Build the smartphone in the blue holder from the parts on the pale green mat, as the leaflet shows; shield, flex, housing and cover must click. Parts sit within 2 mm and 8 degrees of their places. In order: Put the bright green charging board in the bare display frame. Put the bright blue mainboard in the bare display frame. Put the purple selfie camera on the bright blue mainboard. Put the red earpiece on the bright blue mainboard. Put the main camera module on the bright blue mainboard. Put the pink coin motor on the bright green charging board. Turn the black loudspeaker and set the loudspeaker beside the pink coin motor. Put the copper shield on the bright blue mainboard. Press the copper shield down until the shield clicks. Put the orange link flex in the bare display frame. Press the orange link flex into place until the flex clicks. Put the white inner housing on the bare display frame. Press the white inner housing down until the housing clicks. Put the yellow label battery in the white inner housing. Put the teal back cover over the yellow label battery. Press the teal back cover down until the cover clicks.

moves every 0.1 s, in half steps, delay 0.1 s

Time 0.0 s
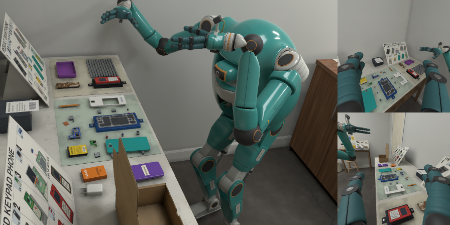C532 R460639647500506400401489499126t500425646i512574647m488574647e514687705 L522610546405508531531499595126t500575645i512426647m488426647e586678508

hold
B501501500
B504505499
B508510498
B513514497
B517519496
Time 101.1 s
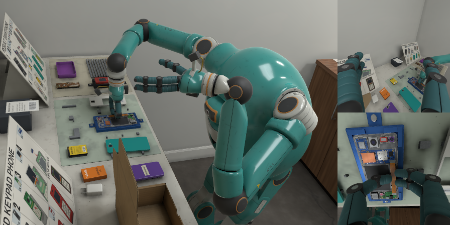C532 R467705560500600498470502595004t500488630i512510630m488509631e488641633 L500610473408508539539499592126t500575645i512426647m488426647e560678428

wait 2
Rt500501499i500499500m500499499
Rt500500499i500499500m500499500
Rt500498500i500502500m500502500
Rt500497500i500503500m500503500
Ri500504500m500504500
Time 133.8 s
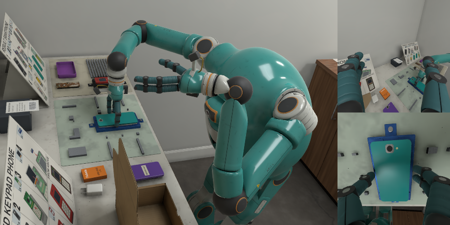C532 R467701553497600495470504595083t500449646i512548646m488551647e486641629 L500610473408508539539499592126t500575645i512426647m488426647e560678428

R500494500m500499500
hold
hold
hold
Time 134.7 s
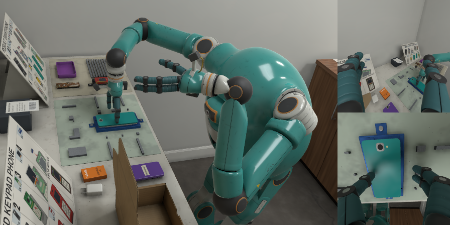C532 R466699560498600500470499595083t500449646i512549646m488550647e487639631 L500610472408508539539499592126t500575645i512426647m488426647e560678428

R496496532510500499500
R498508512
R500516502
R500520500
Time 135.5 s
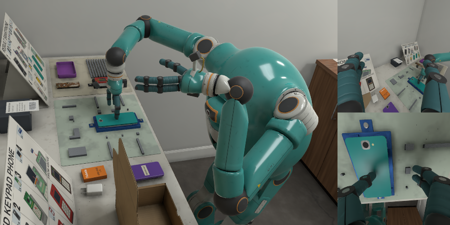C532 R465700565498600503470497595080t500452645i512549646m488550647e489637634 L501610473408507539540499592126t500575645i512426647m488426647e560678428

R499528504t500497501
hold
Rt500496502
hold
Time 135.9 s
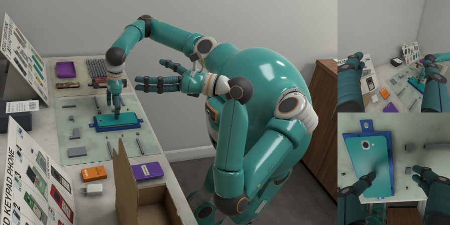C532 R465700565499600501470498595080t500452644i512549646m488550647e490637635 L501610473408508539540499592126t500575645i512426647m488426647e560678428

hold
R502506502t500486501i500509500m500507500
R502488502t500483501m500508500
R500478498t500484500m500507500
R500468500505500505500t500496499i500503500
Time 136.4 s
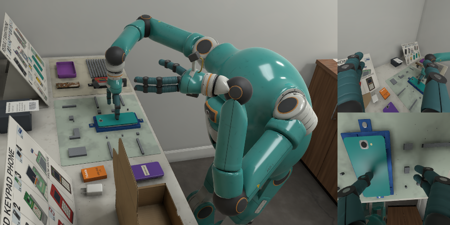C532 R465700565499600504470496595097t500441646i512555647m488554647e489637634 L500611473408508539539499592126t500575645i512426647m488426647e560678428

R499462508500500512500t500504499
R496454518497500520500
R494446529495498520500
R491440537495498520500t500501500
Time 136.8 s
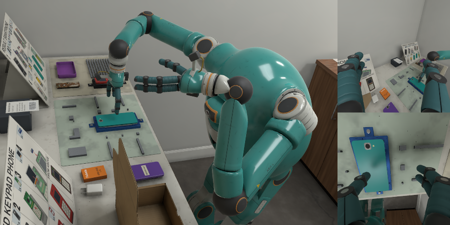C532 R464691567491599504471493595101t500439645i512558647m488557647e492632636 L500610472408508539539499592126t500575645i512426647m488426647e560677428

R490440541493500523500
R490442541492500527500
R493456535495500525500
R494468529495500520500
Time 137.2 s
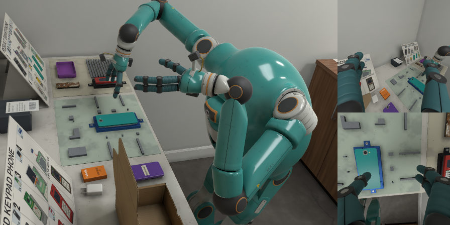C532 R462678576473596499471493595100t500440645i512558647m488557647e505617646 L500610473408507540540499592126t500575645i512426647m488426647e560677428

R496482518496500512500
R497492508
R498498502
R498498502500500500500
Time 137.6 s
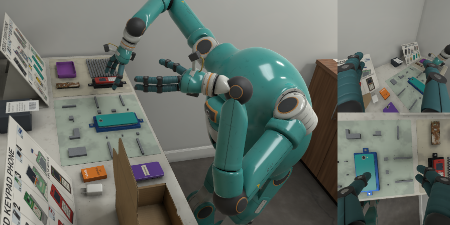C532 R461673580463593497472492596100t500440645i512558647m488557647e514609649 L500610473408508539540499592126t500575645i512426647m488426647e560678428

R500500500
hold
hold
hold
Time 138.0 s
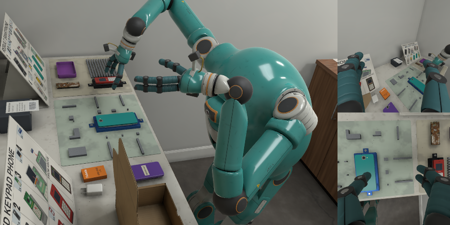C532 R461673580463593497472492596100t500440645i512558647m488557647e514609649 L500610473408508539539499592126t500575645i512426647m488426647e560677428

hold
hold
hold
hold
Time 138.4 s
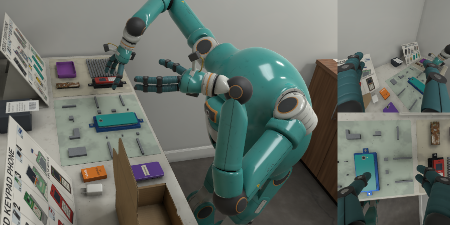C532 R461673580463593497472492596100t500440645i512558647m488557647e514609649 L500610473408508539539499592126t500575645i512426647m488426647e560677428

hold
hold
hold
hold
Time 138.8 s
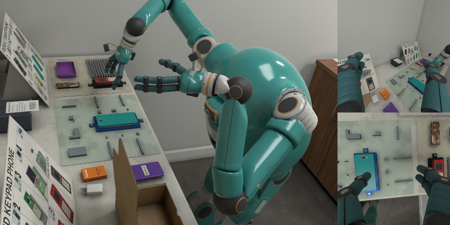C532 R461673580463593497472492596100t500440645i512558647m488557647e514609649 L500610473408508539539499592126t500575645i512426647m488426647e560677428

done
